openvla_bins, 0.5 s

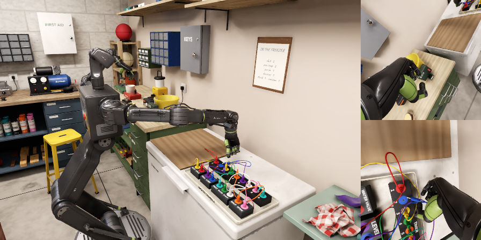R 254 203 1223, -8 96 -28, 29 30 91, 11, tips 17 29 107, 17 66 108, 6 44 74, -10 41 66, -21 39 59. L -394 -294 1715, -1 93 36, -100 -1 0, 11, tips 18 -28 106, 17 -66 108, 6 -43 74, -10 -40 66, -21 -39 59. Base. Camera 686, 0 -94 -34

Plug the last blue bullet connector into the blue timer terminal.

131 130 131 121 115 135 29 128 128 128 128 128 128 128 128 128 128 128 128 128 128 128 128 128 128 128 128 128 31 128 128 128 128 128 128 128 128 128 128 128 128 128 128 128 128 128 128
